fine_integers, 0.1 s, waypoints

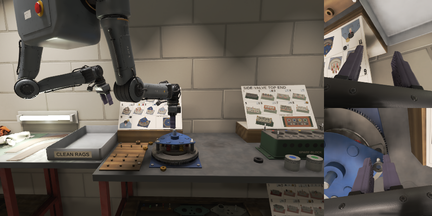R 468 -229 135, 0 0 -100, 90 43 0, 20. L 365 198 259, 32 -5 -95, 14 99 0, 52. Base. Camera -397 -722 419, 82 54 -18, 55 -84 -2
46815,-22876,13470,-16835,-26521,-20,2033,36545,19839,25932,2000,28040,-380,5245,0,0,0

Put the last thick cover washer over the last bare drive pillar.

46815,-22876,11070,-16950,-26486,-18,0,36461,19877,25906,1998,28042,-384,5345,5,-6,1
